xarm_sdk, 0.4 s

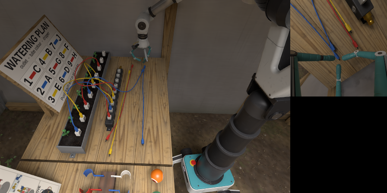R 379 -615 38, 0 0 -100, 21 -98 0, 23, tips 0 -18 167, 16 9 167, -16 9 167. Base. Camera 473 331 786, -8 -65 -76, -99 11 1
arm.set_servo_cartesian([379.4, -615.3, 38.2, 179.8, -0.2, 12.2])
arm.set_gripper_position(112)
arm.move_thumb(0.0, -17.6, 167.3)
arm.move_index(15.7, 8.6, 167.0)
arm.move_middle(-15.6, 9.2, 167.3)
base.move(0.0, 0.0, 0.0)

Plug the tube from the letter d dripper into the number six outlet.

arm.set_servo_cartesian([383.9, -594.7, 33.7, 179.9, -0.2, 10.2])
arm.move_thumb(0.0, -17.5, 167.4)
arm.move_index(15.9, 8.7, 167.2)
arm.move_middle(-15.7, 9.4, 167.4)
